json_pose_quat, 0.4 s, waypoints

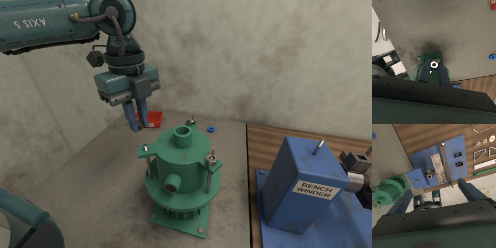R 422 -201 382, 0 0 -100, 0 -100 0, 110. L 358 243 210, 0 -1 -100, 94 -35 1, 16. Base. Head 21 34. Camera 112 32 418, 77 30 -57, 36 -93 0
{"right": {"position": [0.422, -0.201, 0.382], "rotation": [0.000, -1.000, 0.000, 0.000], "gripper": 0.110}, "left": {"position": [0.358, 0.243, 0.210], "rotation": [0.004, 0.821, 0.571, -0.001], "gripper": 0.016}, "base": [0.000, 0.000, 0.000], "head": [0.369, 0.601]}

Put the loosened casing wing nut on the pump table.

{"right": {"position": [0.422, -0.201, 0.381]}, "left": {"position": [0.440, 0.316, 0.104], "rotation": [0.004, 0.880, 0.476, 0.000], "gripper": 0.000}}
